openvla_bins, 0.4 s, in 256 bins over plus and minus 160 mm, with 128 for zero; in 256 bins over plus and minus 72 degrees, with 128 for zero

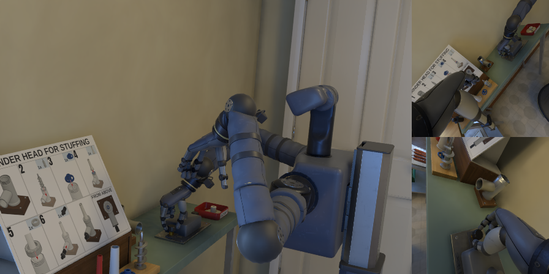R -113 296 1729, -7 98 19, -92 1 -39, 13, tips 15 27 124, 15 67 125, 6 43 69, -10 40 62, -22 39 56. L 4 106 1321, -7 98 19, 71 18 -68, 96, tips 15 12 123, 21 -106 124, 4 -106 125, -13 -107 122, -28 -104 102. Base. Camera 669, 7 -98 -19

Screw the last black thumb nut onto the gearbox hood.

128 128 128 125 181 137 0 129 137 126 130 119 126 128 128 124 128 128 124 128 129 125 128 128 128 128 128 128 255 128 128 128 128 128 128 128 128 128 128 128 128 128 128 128 128 128 128
